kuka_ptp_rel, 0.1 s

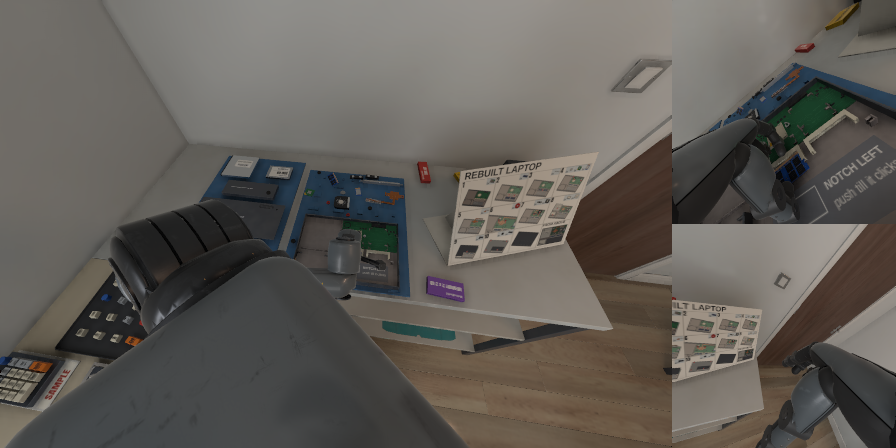R joints 59 74 -26 98 -108 88 -149, 580 -243 430, 0 0 -100, 100 0 0, 96, tips 17 -13 122, 29 106 123, 6 107 125, -18 107 121. L joints -23 41 -35 127 -20 -79 87, 364 268 20, 1 1 -100, -77 -64 -1, 21, tips 16 -20 109, 26 -71 109, 6 -44 68, -13 -40 61. Torso joints 737. Base. Head 48 55. Camera 98 52 661, 39 43 -82, 74 -68 0

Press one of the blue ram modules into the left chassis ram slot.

L: PTP_REL {A1 0.20, A2 0.03, A3 0.13, A4 -0.07, A5 0.43, A6 -0.10, A7 -0.32}
L: GRIP(4.9)
